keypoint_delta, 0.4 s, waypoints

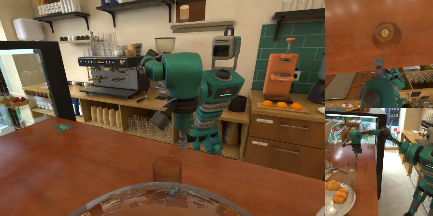R 44 232 346, 1 100 1, -94 1 35, 0. Camera 345, -1 35 94, 100 2 0

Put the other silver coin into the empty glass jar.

R463512478499500499498500499
